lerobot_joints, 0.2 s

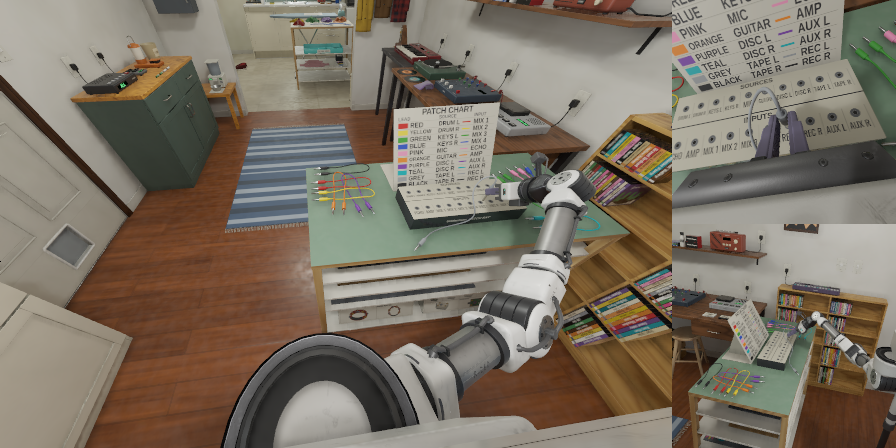R joints 77 71 -46 49 79 -71 -45, 749 -589 879, 75 2 -66, 2 -100 0, 13. Torso joints 568. Base. Camera 248 -10 1357, 66 -8 -75, -12 -99 0
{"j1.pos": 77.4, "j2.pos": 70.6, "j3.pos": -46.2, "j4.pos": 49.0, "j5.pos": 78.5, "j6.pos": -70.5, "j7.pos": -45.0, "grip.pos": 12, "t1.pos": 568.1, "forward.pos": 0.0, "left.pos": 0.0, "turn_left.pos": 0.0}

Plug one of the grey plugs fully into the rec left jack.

{"j1.pos": 77.3, "j2.pos": 70.2, "j3.pos": -46.1, "j4.pos": 48.8, "j5.pos": 78.4, "j6.pos": -70.2, "j7.pos": -45.3, "grip.pos": 0, "t1.pos": 568.1, "forward.pos": 0.3, "left.pos": 0.0, "turn_left.pos": 0.0}
